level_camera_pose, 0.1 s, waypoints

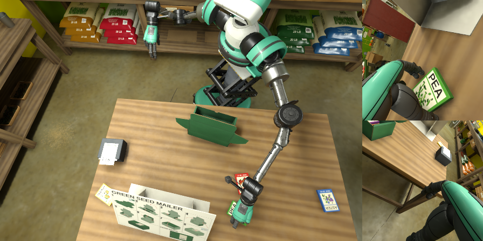R -180 805 824, 0 100 1, -21 1 -98, 90, tips 15 -6 124, 24 99 125, 7 98 126, -10 41 66, -22 39 60. L 240 982 -57, 24 96 -15, 54 0 84, 87, tips 15 5 124, 24 -98 126, 6 -98 125, -10 -40 66, -21 -39 59. Base. Camera 1778, -4 91 41, 100 4 0
R455701456500600501479501402090t500500500i500500500m500500500r500500500l500500500 L560745236524596485554500584087t500500500i500500500m500500500r500500500l500500500 B500500500

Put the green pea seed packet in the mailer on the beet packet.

R455701456500600501480501402089t500501500r500500499 L560748236524596485554500584063t500486500i500512500m500514500 B500500499
